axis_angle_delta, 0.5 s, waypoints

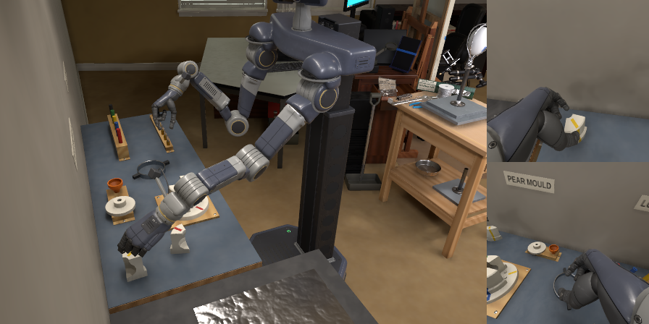R 499 -158 188, 8 48 -88, 100 -5 6, 15, tips 15 26 124, 15 68 125, 6 43 74, -10 40 66, -22 39 59. L 712 358 117, 28 -43 -86, -87 -48 -4, 30, tips 15 -16 124, 15 -77 125, 6 -44 74, -10 -40 66, -22 -39 60. Base. Camera 734 1225 885, -31 -79 -53, -93 37 -1

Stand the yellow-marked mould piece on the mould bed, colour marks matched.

right position: 0.0 0.0 0.0; gripper: 1.6; thumb: -0.1 -0.1 0.0; index: 0.0 0.0 0.0; middle: 0.0 0.0 0.0; ring: -0.1 0.0 -0.1; little: 0.1 0.0 0.0
left position: 0.4 0.4 -0.5; rotation: -0.39 -0.80 0.46 0.3; gripper: 3.0; thumb: 0.0 0.0 0.0; index: 0.0 0.0 0.0; middle: 0.0 0.0 0.0; little: 0.0 0.0 0.0
base: 0.0 0.0 0.0
